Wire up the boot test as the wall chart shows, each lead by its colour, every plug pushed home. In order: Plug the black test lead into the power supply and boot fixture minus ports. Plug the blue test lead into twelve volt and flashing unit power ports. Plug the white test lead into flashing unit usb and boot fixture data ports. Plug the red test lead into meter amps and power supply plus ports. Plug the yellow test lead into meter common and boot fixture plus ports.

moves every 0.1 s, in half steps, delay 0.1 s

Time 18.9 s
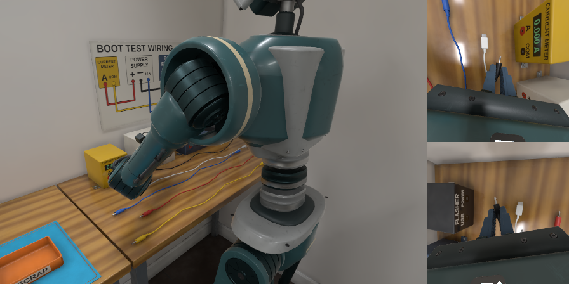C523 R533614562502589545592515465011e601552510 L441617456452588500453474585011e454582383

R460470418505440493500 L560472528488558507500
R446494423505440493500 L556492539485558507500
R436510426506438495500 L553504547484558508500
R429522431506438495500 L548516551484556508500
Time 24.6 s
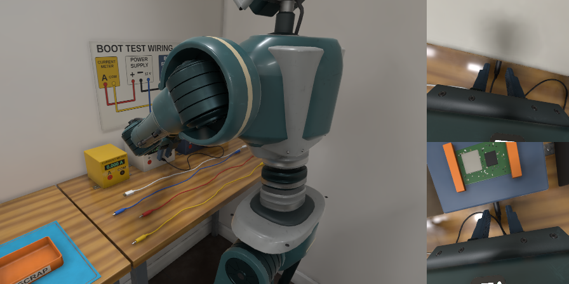C523 R486623536472593525566500575032e575562511 L451623494472593524564499577033e456565406

R545472491500532500500 L502472431502466499500
R554484496500542500500 L492482413503454497500
R560492500501550502500 L486492402503448497500
R561494501503554500500 L484496396505444496500
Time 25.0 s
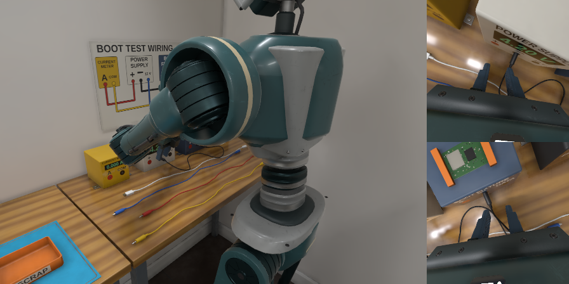C523 R495618534478593529580500560032e581560511 L452617481468593519545497589033e450569397

R562496500502554499500 L484496396503444495500
R561496501500554500500 L479498397503444495500
R558498507500554500500 L476500400505444496500
R553500508502554499500 L472500401506444495500
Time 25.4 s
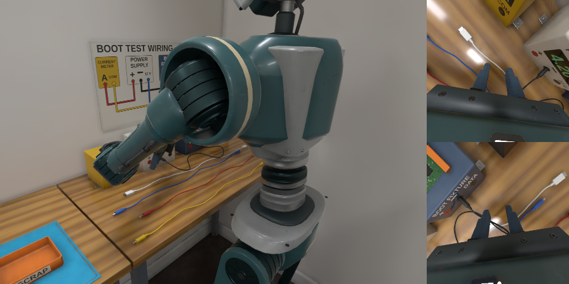C523 R509616535492593536598500520032e588559510 L448616457466594508502493600033e446576379

R550498510502554499500 L469502404508444494500
R549500509502552499500 L467502405508444494500
R550500510501554502500 L469504406508444494500
R550502510501554502500 L470506408506446495500
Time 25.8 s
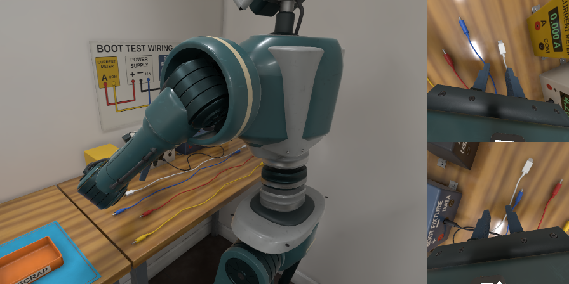C523 R519616537507593537598500482032e591560509 L441616437469595500462488592033e445580363

R549510509502552499500 L474514412502450496500
R548520507502550499500 L476524418497452497500
R542530504500544500500 L483532433495460497500
R535534502500536500500 L489532449493470498500
